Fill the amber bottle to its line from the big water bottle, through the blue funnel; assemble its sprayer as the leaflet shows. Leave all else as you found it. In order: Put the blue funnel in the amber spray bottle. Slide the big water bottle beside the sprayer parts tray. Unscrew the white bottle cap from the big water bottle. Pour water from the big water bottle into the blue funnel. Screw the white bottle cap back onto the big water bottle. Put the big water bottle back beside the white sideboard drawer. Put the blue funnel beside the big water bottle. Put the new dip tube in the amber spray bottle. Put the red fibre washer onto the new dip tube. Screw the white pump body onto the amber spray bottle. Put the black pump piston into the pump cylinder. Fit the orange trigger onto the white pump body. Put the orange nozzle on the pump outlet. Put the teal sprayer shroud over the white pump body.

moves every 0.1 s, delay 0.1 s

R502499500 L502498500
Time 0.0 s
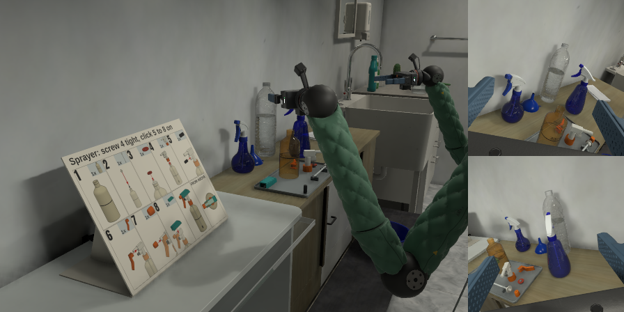C516 R648555724401507491491501600110e769657739 L541551591476507597597496524110e613656518

R502497500 L502497500
R502493500e498495499 L502493500e500495501
R501488500e499490499 L501488500e500489501
R501483500e500484498 L501482500e500484501
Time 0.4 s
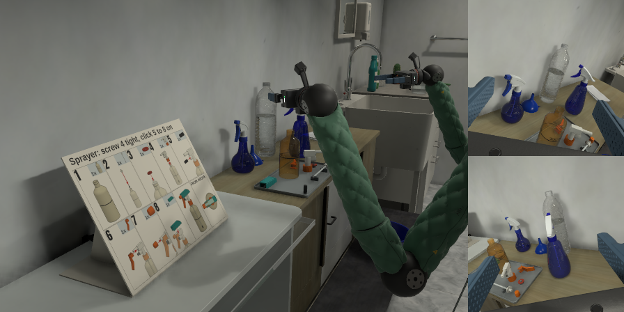C516 R648554724401507491491501600110e769657739 L541550591476507597597495524110e613655518

R502479499e499481499 L502478500e500480501
R502474500e497477500 L502473500e498476500
R502470500e495474503 L502470499e496474499
R501472500e496475502 L501472499e497475500
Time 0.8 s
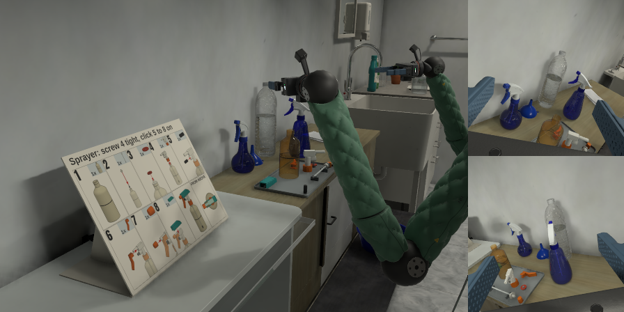C516 R648545724401507491491501600110e768649739 L541541591476507597597496524110e612647518

R502475500e498477500 L502474500e498476501
R502477500e499479499 L502475500e499477501
R502477500e499479499 L502476500e500478501
R502477500e499479499 L502477500e500479501
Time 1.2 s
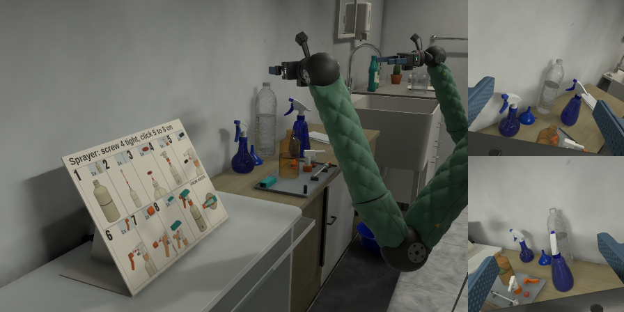C516 R648534724401507491491501600110e768636740 L541529591476507597597496524110e611635517

R502478500e499479499 L502477500e500479501
R502477500e498479499 L502476500e499478501
R501478500e499480499 L501478500e500479501
R501476500e498478499 L501476500e499478501
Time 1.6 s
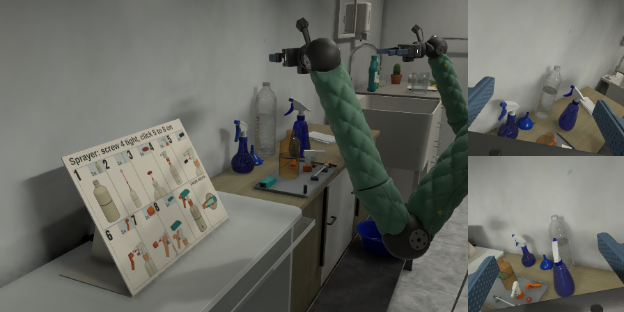C516 R648525724401507491491501600110e768627740 L541521591476507597597496524110e612626517

R502477500e499479499 L502477500e500478501
R502477499e499479499 L502476500e500479501
R502477499e499479499 L502476500e500478501
R502477500e499478499 L502476500e500478501
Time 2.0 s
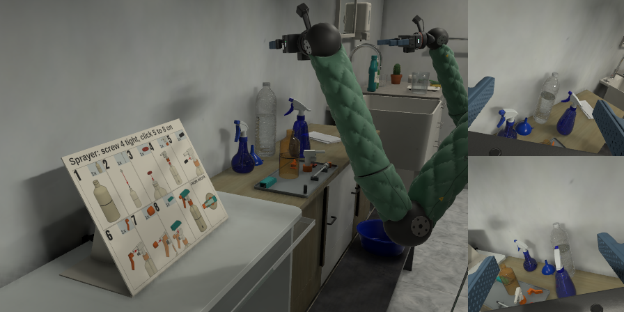C516 R648516724401507491491501600110e768618740 L541512591476507597597496524110e612617517

R502476500e498478499 L502476500e499478501
R502476500e498478500 L502475499e499478501
R502477500e498479499 L502476499e499478501
R502478500e499479499 L502477500e500479501
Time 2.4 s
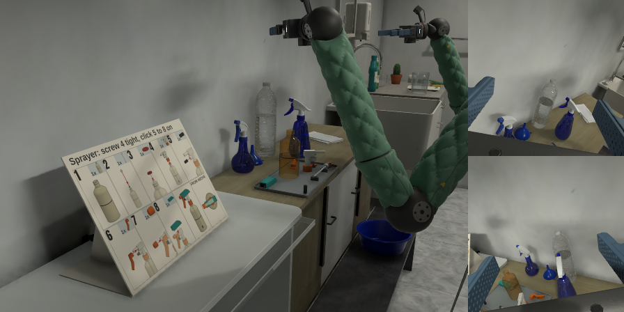C516 R648508724401507491491501600110e768612740 L541504591476507597597496524110e612610517

R502477500e498478499 L502477500e500478501
R502478500e499479498 L502478500e501479502
R502483500e502482496 L502482500e503482503
R502488500e502488496 L502487500e503487502
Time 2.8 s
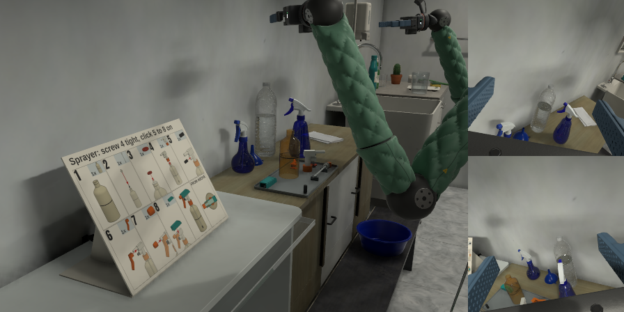C516 R648500724401507491491501600110e768603740 L541495591476507597597496524110e612602517

R502494500e500495498
hold
hold
hold
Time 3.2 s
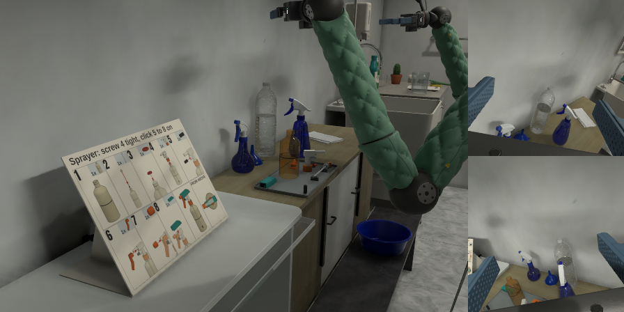C516 R648498724401507491491501600110e769600739 L541494591476507597597496524110e613598518

hold
hold
B499499507
L502497500 B496498522
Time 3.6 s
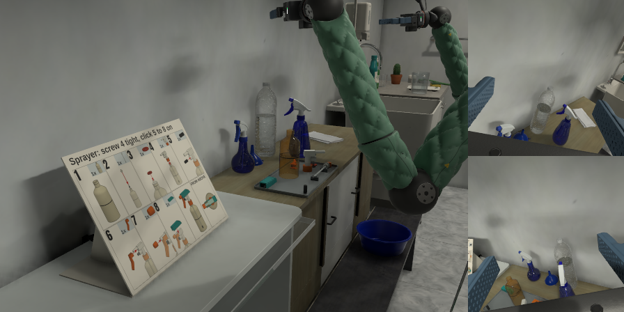C516 R647498724401507491491501600110e768600739 L541494590476507597597496525110e613598517

B492497540
B489495554
B488494565
B487494569
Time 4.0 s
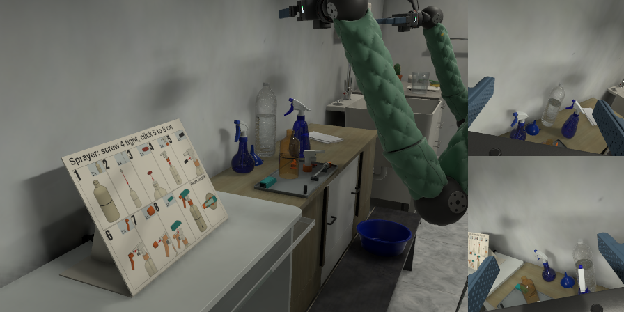C516 R634498705403507477477501597110e751600738 L548493558462507592592496539110e630598496

B487494566
B489494559
B492496546
B494498529
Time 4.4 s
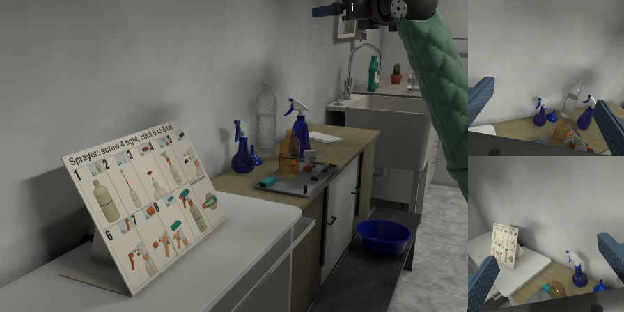C516 R623497684408507462462501593110e736600735 L560493526448507585585496552110e648598479

hold
hold
hold
hold
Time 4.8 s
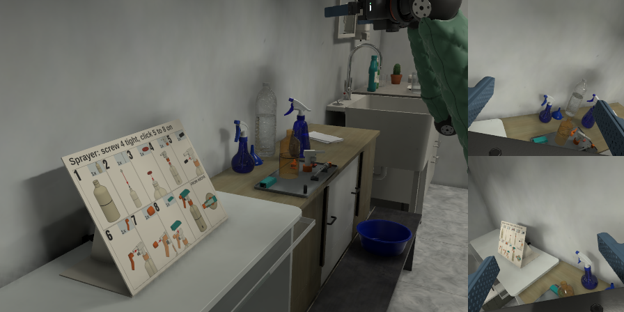C516 R620498680409507459459501591110e730600733 L563493519445507583583496555110e655598473

hold
B500500500
Re504494509
Re510486522
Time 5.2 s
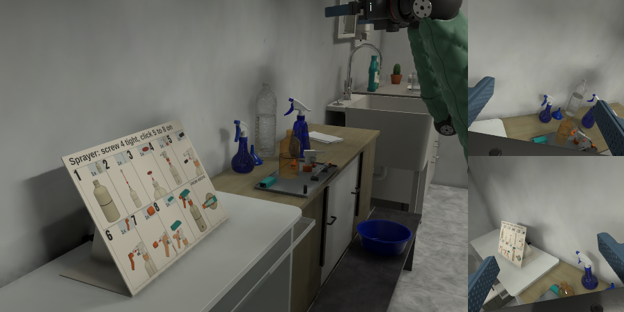C516 R620498679409507459459501591110e730599734 L563493518445507583583496555110e655598473

Re515480530
Re515478530
Re514477528
Re514476528
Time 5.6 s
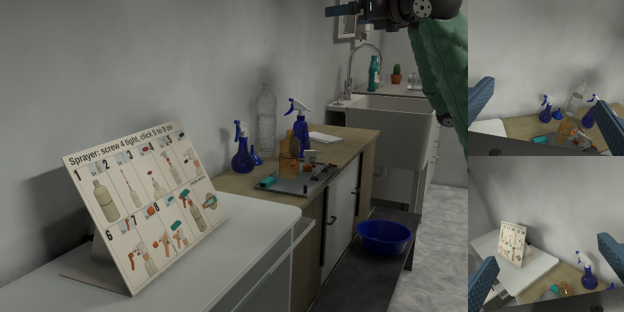C516 R620498680409507459459501591110e737590747 L563493519445507583583496555110e655598473

Re514475527
Re513475525
Re512474524
Re512473523
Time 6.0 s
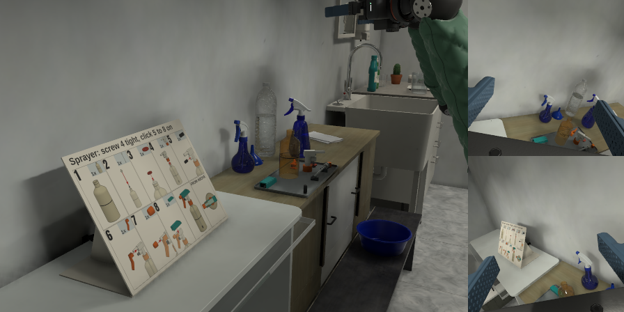C516 R620498679409507459459501591110e741582755 L563493519445507583583496555110e655598473

Re511473522
Re511472521
Re510473519
R506491496496496498460e506473517
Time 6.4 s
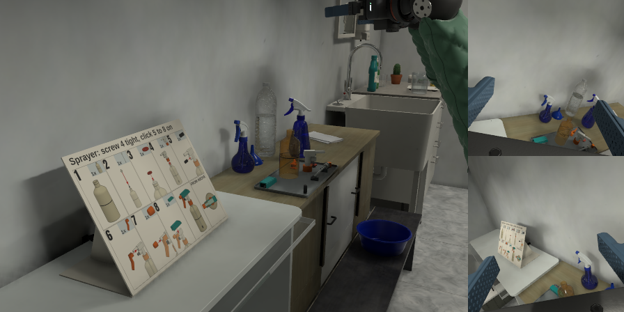C516 R620498679409507459459501591110e748568766 L563493519445507583583496555110e655598473

R513478489489488495460e500474514
R520464481482481491460
R524455477478476489460e480488501
R524451475475473488466e469502490
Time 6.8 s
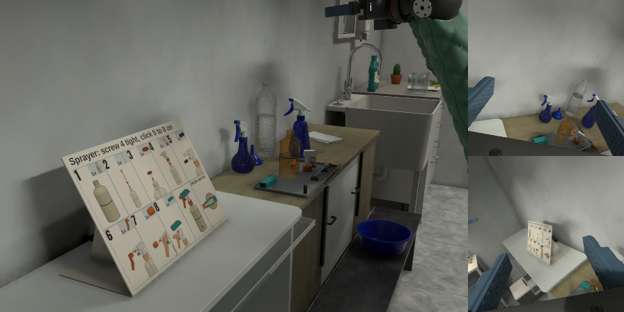C516 R626486673422505438441526577062e746559770 L563493519445507583583496555110e655598473

R517452477472471487500e457515479
R504455480469469485500e447522469
R480470488468469485500e446521466
R459482496468470485500e448517466
